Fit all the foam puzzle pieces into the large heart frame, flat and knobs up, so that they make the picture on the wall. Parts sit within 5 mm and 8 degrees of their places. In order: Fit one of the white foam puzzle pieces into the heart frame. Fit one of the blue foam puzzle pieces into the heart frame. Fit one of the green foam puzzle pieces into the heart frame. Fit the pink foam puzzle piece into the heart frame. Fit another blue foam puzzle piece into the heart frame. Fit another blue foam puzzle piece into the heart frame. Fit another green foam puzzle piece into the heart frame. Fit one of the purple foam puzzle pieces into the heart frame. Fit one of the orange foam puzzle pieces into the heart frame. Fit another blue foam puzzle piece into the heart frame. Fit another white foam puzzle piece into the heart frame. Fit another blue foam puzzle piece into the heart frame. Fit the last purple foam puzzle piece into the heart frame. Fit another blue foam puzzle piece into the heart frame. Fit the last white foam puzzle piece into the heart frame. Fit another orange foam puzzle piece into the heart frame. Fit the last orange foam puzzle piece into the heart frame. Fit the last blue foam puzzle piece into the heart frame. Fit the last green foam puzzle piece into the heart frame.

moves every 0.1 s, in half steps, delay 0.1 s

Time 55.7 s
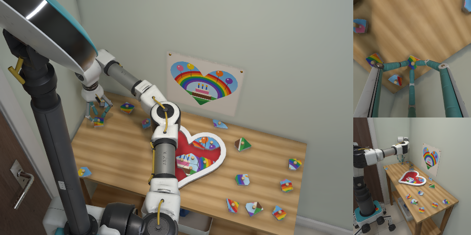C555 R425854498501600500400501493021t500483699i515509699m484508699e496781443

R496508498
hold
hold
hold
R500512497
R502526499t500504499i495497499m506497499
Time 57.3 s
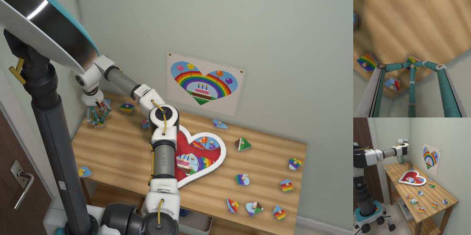C555 R424862498500600501400500493007t500490699i509506699m491505699e495785443

R512442493500490500500
R529442485500478500500
R557454476500458500500
R581468468499440498500
R605480463499422498500
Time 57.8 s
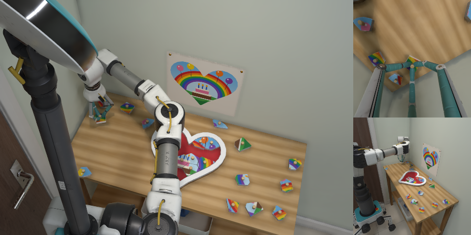C555 R429852496500600501402500481007t500490699i509506699m491505699e501780442

R618490458499410498500
R628496453499404498500
R629498452497404500500
R629498452497404500500
R628498453499404498500
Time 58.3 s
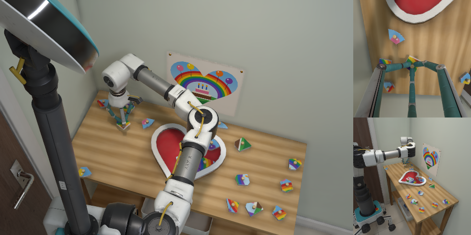C555 R455849487500600501435501424007t500490699i509506699m491505699e528779435

R628498453499402498500
R628498453499402498500
R628498453499402498500
R628498453499404498500
R628498453499404498500
